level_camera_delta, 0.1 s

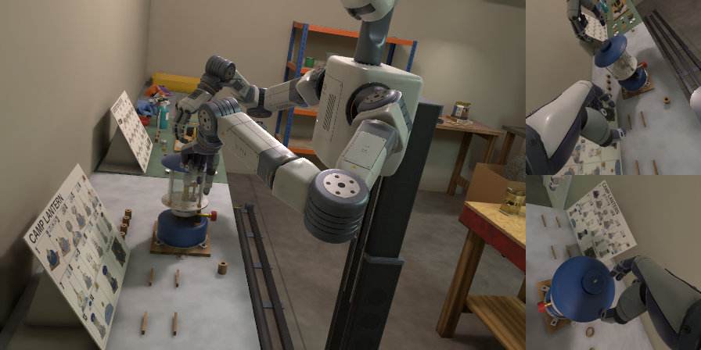R -164 379 1346, -1 100 2, -67 1 -75, 65, tips 16 7 125, 23 87 125, 7 87 125, -10 40 66, -21 40 59. L -84 406 1030, 0 100 1, 39 1 -92, 27, tips 15 -18 125, 15 -76 125, 6 -43 74, -10 -40 66, -21 -39 60. Base. Camera 1538, 5 33 94, 99 -15 0

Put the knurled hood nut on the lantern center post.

R499501507499500500501t500500500i500500500m500500500r500500500l499500499 L499499507499500500499t500499500i500500500m500500500r500500500l500500500 B500450499
